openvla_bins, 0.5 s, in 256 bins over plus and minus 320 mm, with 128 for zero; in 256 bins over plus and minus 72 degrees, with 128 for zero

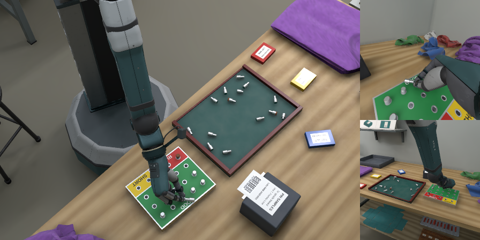R 2 212 1162, 56 59 59, -29 80 -53, 0, tips 15 40 124, 17 51 125, 6 43 71. Camera 1133, -1 -54 -84

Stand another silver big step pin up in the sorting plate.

128 123 120 128 128 128 32 128 121 129 127 136 129 128 128 129
